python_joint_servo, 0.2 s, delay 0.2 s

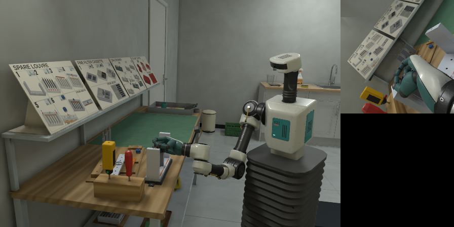R joints 36 -2 88 -80 -57 154, 639 -342 172, 95 -32 7, -32 -95 2, 0, tips 18 35 106, 20 51 107, 7 45 62, -10 43 56, -22 42 51. Torso joints 224. Base. Camera 1362 501 580, -68 -69 -23, -72 70 2
arm.servo_j([0.621, -0.039, 1.539, -1.399, -1.002, 2.683])
arm.gripper.move(0.000)
arm.move_thumb(0.018, 0.035, 0.106)
arm.move_index(0.020, 0.051, 0.107)
arm.move_middle(0.007, 0.045, 0.062)
arm.move_ring(-0.010, 0.043, 0.056)
arm.move_little(-0.022, 0.042, 0.051)
torso.move(0.224)
base.move(0.000, 0.000, 0.000)

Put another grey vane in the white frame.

arm.servo_j([0.609, -0.040, 1.538, -1.408, -1.000, 2.698])
arm.move_thumb(0.018, 0.040, 0.105)
arm.move_index(0.020, 0.047, 0.105)
arm.move_middle(0.007, 0.045, 0.063)
arm.move_ring(-0.010, 0.043, 0.055)
arm.move_little(-0.021, 0.042, 0.051)
